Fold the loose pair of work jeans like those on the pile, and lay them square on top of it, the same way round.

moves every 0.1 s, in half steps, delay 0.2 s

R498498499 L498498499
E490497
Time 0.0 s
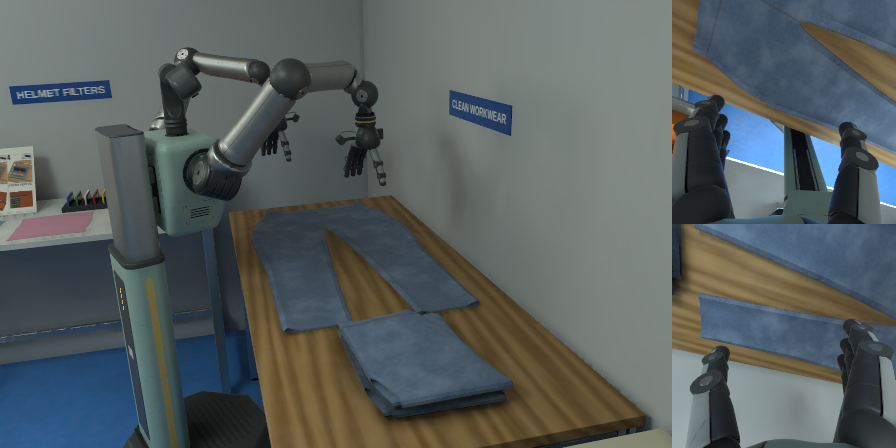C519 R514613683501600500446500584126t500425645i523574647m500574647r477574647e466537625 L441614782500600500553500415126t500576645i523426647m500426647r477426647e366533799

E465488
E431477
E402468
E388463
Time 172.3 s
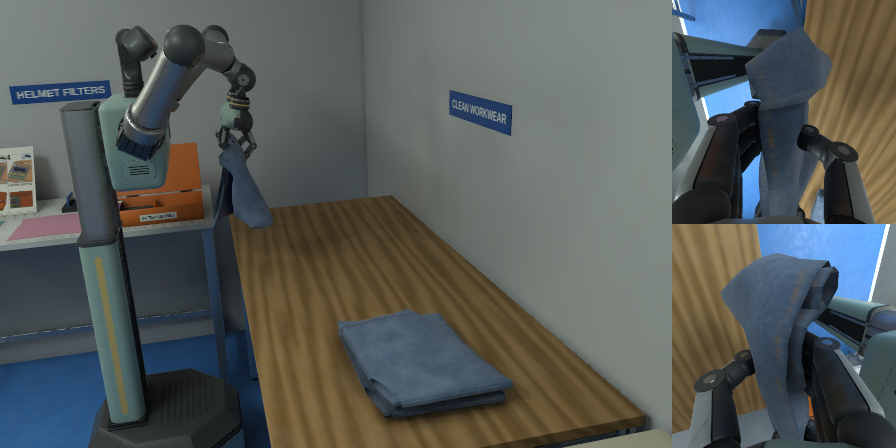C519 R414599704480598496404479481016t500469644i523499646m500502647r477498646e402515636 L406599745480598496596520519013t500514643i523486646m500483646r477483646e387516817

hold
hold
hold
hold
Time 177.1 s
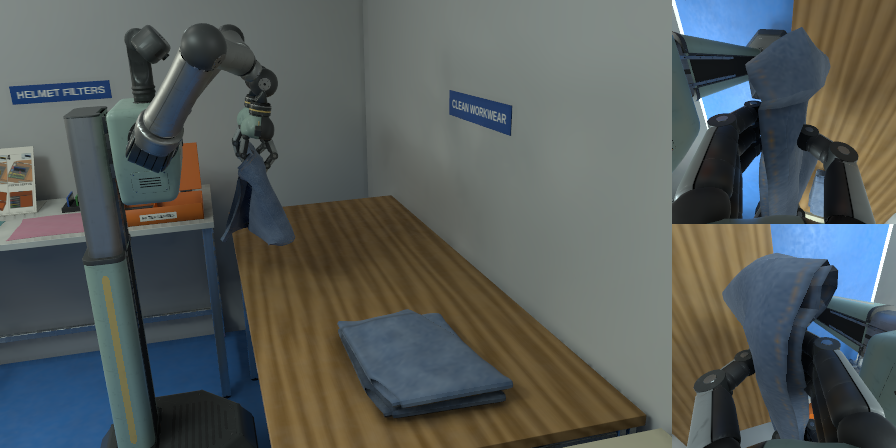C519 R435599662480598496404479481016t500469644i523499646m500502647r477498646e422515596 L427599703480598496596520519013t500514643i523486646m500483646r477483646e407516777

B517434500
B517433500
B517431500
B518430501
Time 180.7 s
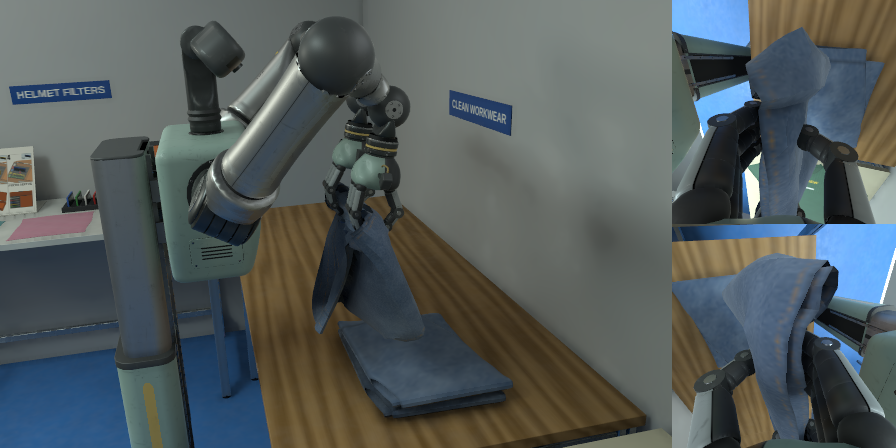C519 R505599523480598496404479480016t500469644i523499646m500502647r477498646e493515454 L497599564480598496596520520013t500514643i523486646m500483646r477483646e478516635

hold
hold
hold
L496498501
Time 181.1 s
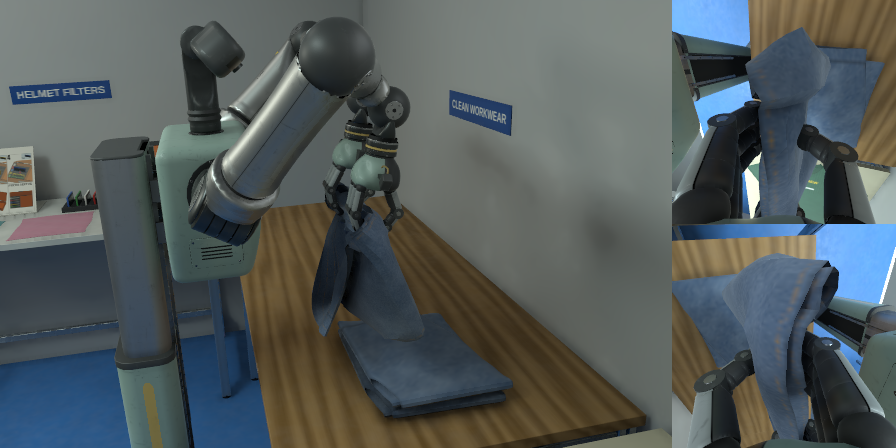C519 R505599523480598496404479480016t500469644i523499646m500502647r477498646e493515454 L497599564480598496596520520013t500514643i523486646m500483646r477483646e478516635

hold
hold
hold
hold
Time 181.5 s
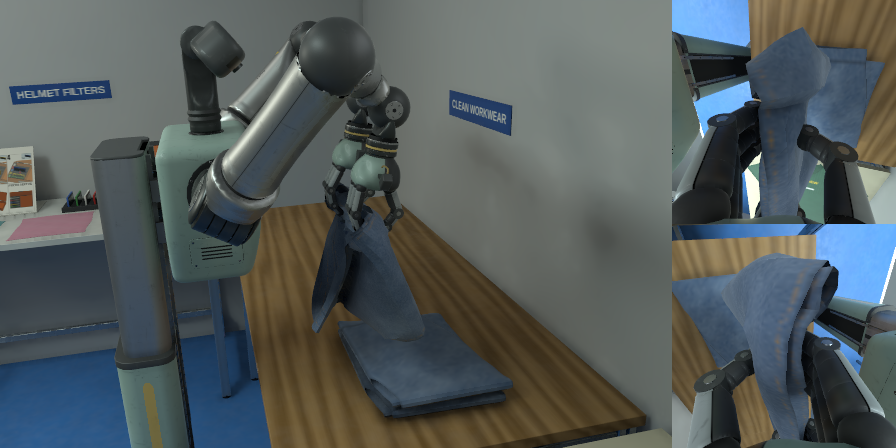C519 R505599523480598496404479480015t500469644i523499646m500502647r477498646e493515454 L497599564480598496596520520013t500514643i523486646m500483646r477483646e478516635

hold
hold
hold
hold
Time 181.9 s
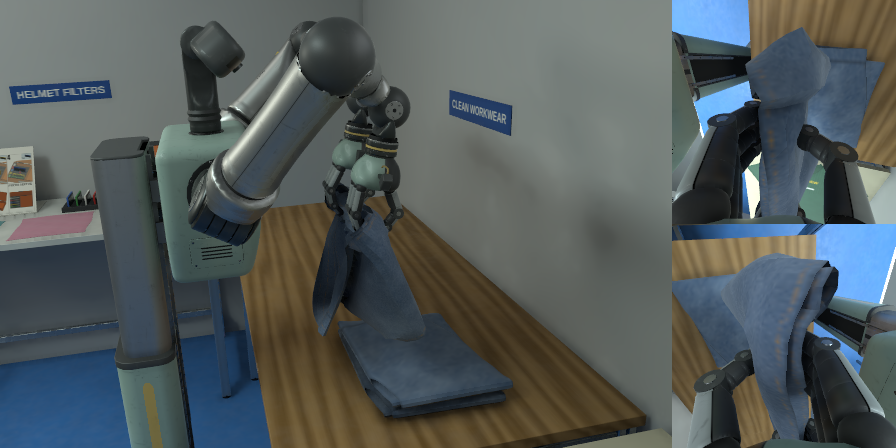C519 R505599523479598496404479480015t500469644i523499646m500502647r477498646e493515454 L497599564480598496596520520013t500514643i523486646m500483646r477483646e478516635

hold
hold
hold
hold
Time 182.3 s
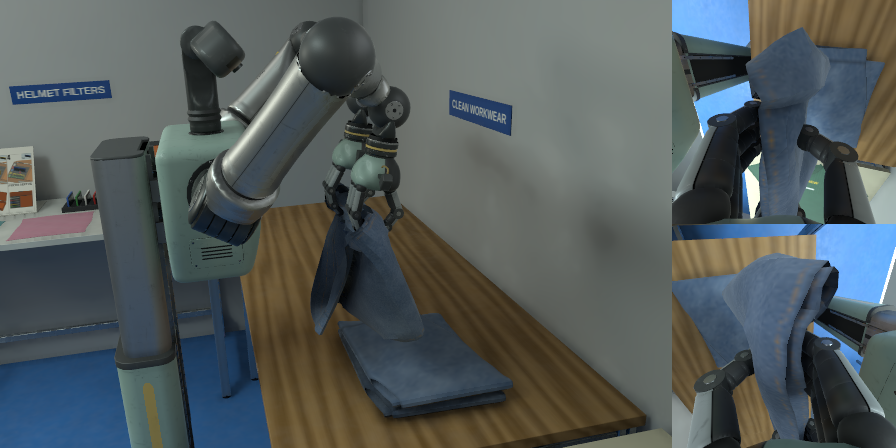C519 R505599523479598496404479480015t500469644i523499646m500502647r477498646e493515454 L497599564480598496596520520013t500514643i523486646m500483646r477483646e478516635

hold
hold
hold
R501506504 L501508506
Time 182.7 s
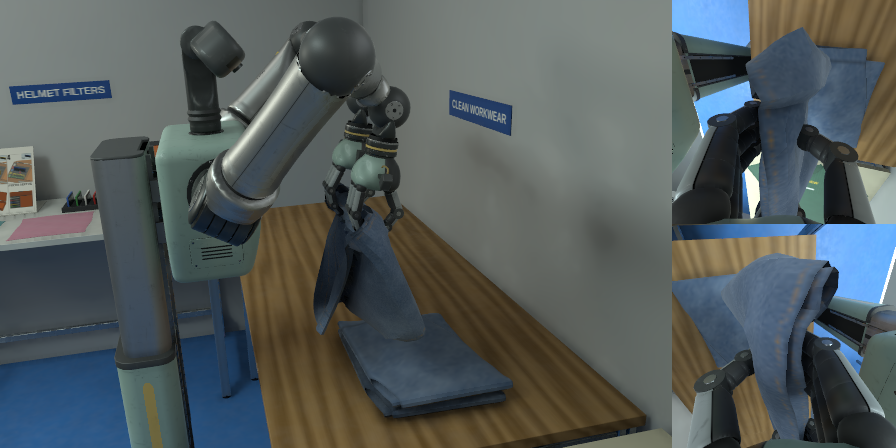C519 R505599523479598496404479480015t500469644i523499646m500502647r477498646e493515454 L497599564480598496596520520013t500514643i523486646m500483646r477483646e478516635

R504516509 L506520511
R507526516 L509532516
R510534518 L512542521500498500500
R510538518500498500500 L512546521
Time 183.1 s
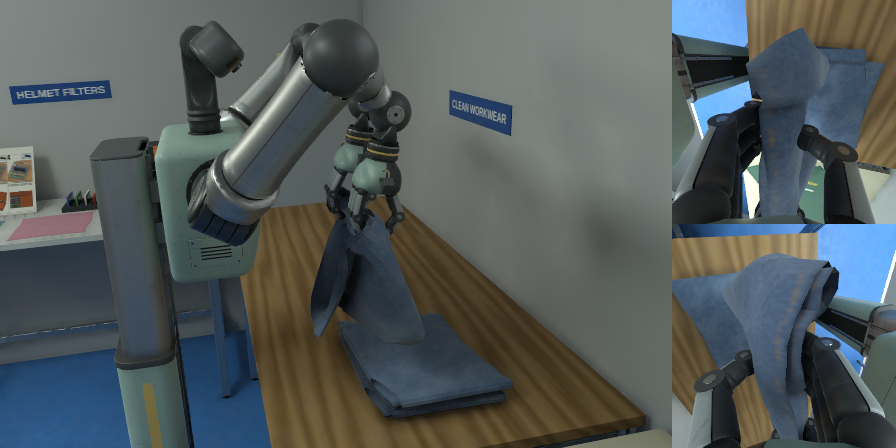C519 R506602524479598496404479480015t500469644i523499646m500502647r477498646e495515455 L498602565480598496596520520013t500513643i523486646m500483646r477483646e479517636

R511536517 L513544517
R510536512 L511542515500498500500
R508536510500498498500 L510544512
R509538508e521512519 L510542510
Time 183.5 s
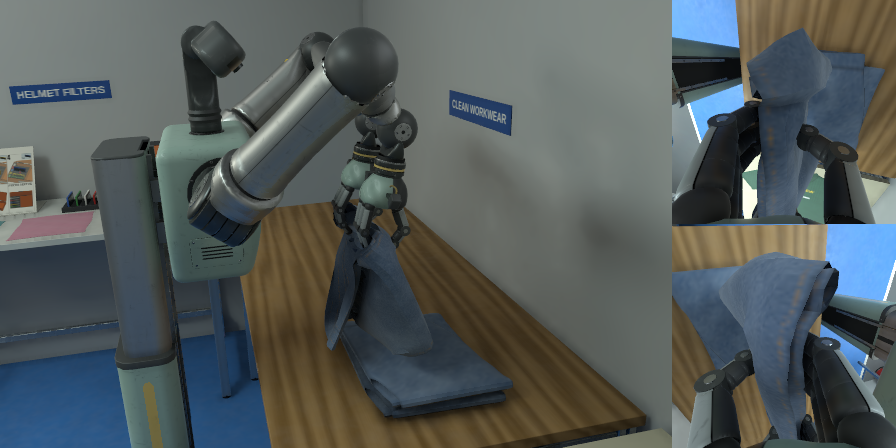C519 R509611528479598496405479479015t500469644i523499646m500502647r477498646e501518460 L501613569480598496596521520013t500513643i523486646m500483646r477483646e483523638

R509538506500500500500e521512517 L511540508
R509538506500500502500e525518517 L509542506500498502500
R509538504499500504500e525520515 L507542504499498504500
R507538504499500504500e523522515 L509542504499500506500
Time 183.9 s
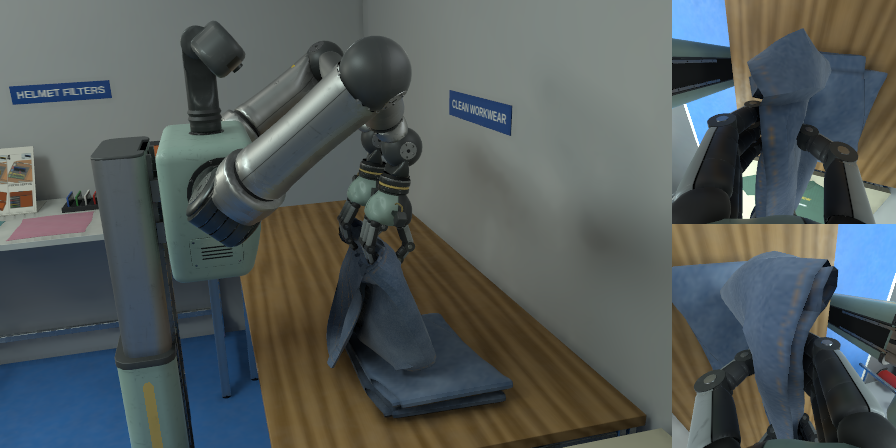C519 R512620530479598496405478478015t500469644i523499646m500502647r477498645e506521463 L504623570479598496595521521013t500513643i523486646m500483646r477483646e487528639

R507536504499500504500e523520515 L507538504r500511497
R506530501e520518512 L504530503499500504500
R502520500500500502500e513512509 L502520502
R498508500e507506506 L500510502
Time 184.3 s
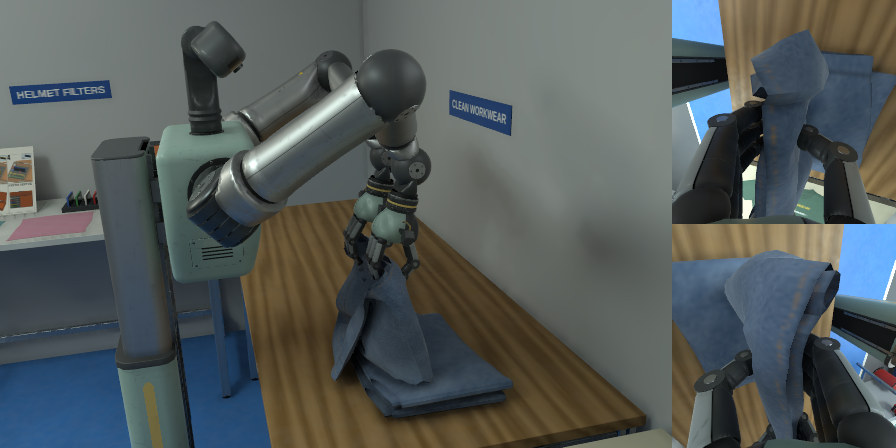C519 R514629530475597495406475478015t500469644i523499646m500502647r477498645e511526467 L507632571476597495595525521013t500513643i523486646m500483646r477483646e491534638

Re504502503
hold
hold
Lt500482492
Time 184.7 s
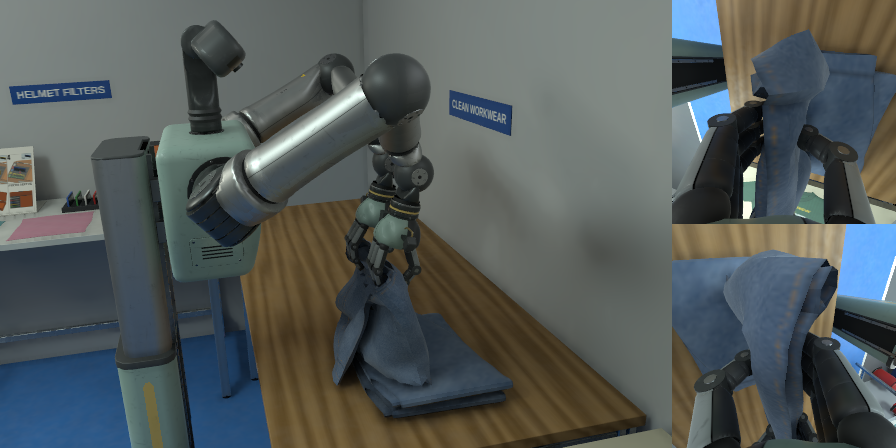C519 R514631530474597495406474478015t500469644i523499646m500502647r477498645e513528468 L507634571475597495594526521013t500513643i523486646m500483646r477484646e492536638

hold
Li500509497
Lr500511496
hold
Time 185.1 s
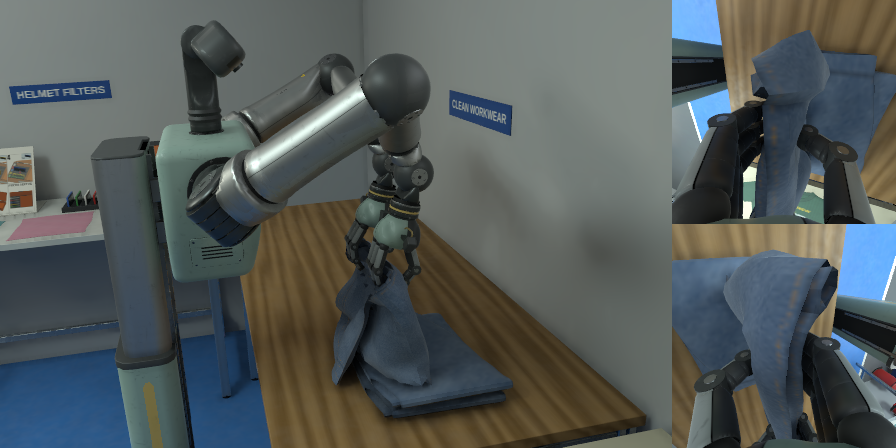C519 R514631530474597495406474478015t500469644i523499646m500502647r477498645e513528468 L507634571475597495594525521013t500513643i523486646m500482647r477483647e492536638

Lt500482491i500510496m500513496
hold
hold
hold
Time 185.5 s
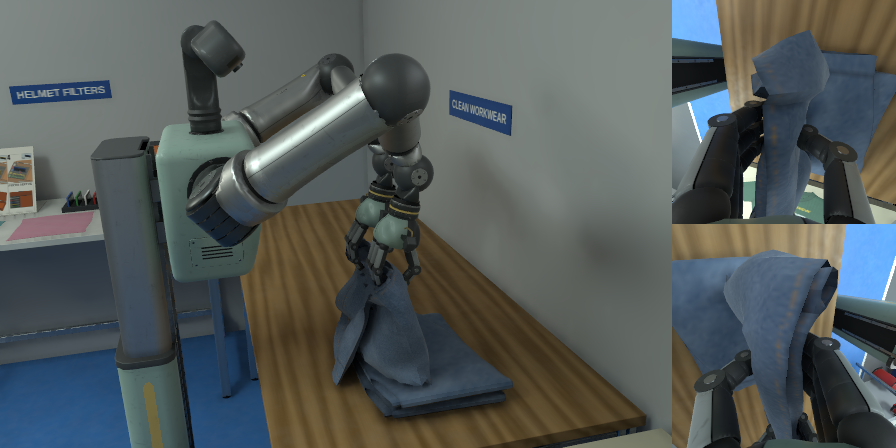C519 R514631530474597495406474478015t500469644i523499646m500502647r477498645e513528468 L507634571475597495594525521013t500513643i523486646m500483647r477483647e492536638

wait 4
B505500500
B515500500
B524499500
B524499500
B517499500
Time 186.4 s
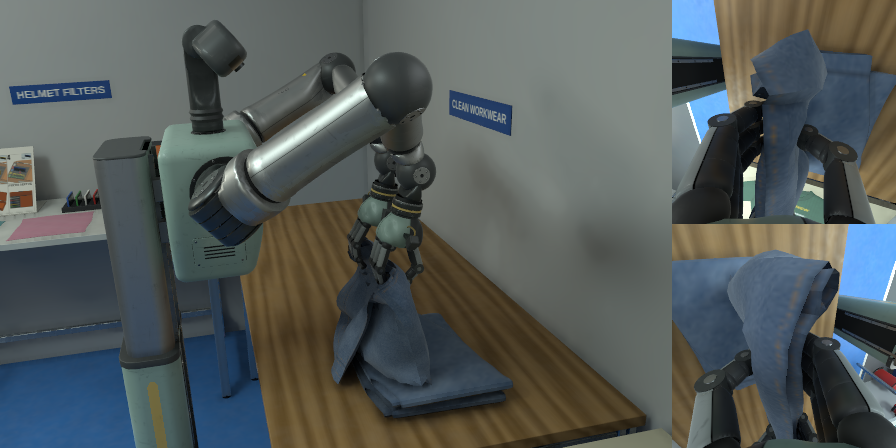C519 R517630531475597495406474478015t500469644i523499646m500502647r477498645e516528469 L510634572476597495595525521013t500513643i523486646m500483647r477483647e495536638

R494496499
hold
hold
hold
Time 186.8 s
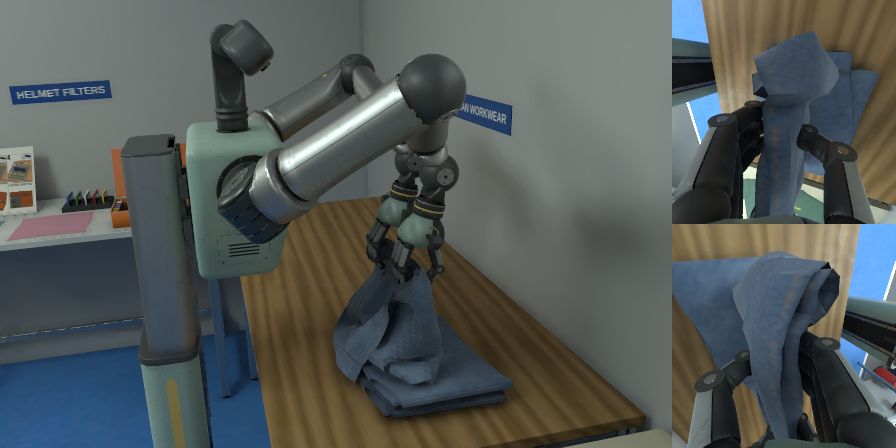C519 R526632532474596495406473478015t500469644i523499646m500502647r477498645e523528470 L518635573474597495594526521013t500513643i523486646m500483647r477483647e502536639

hold
hold
L502500502
hold
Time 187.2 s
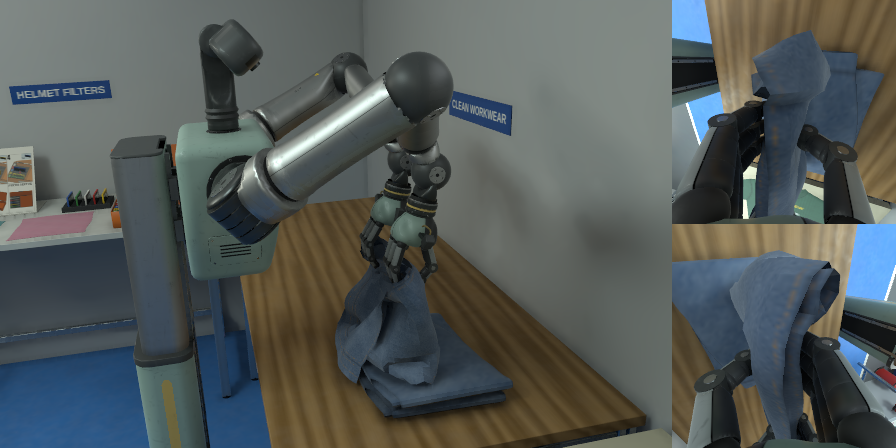C519 R524631532474596495406474478015t500469644i523499646m500502647r477498645e523528470 L517634573475597495594526521013t500513643i523486646m500483647r477483647e502536639

hold
hold
hold
hold
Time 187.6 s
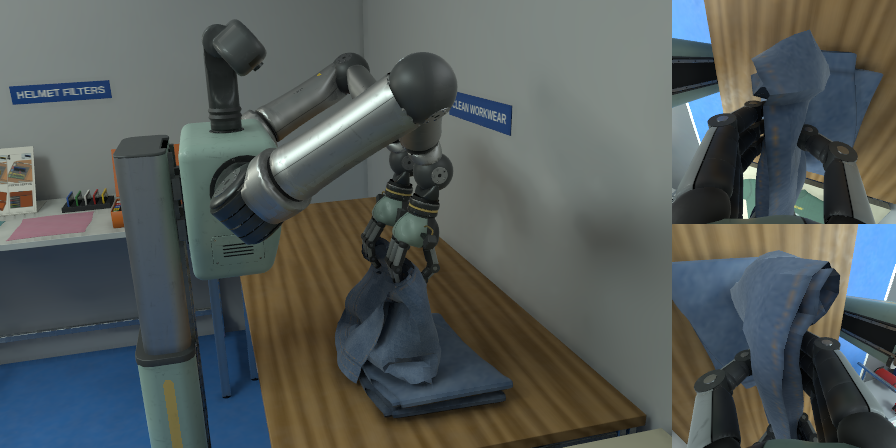C519 R524631532474597495406474478015t500469644i523499646m500502647r477498645e523528470 L516634573475597495594525521013t500513643i523486646m500483647r477483647e502536639

hold
hold
hold
hold
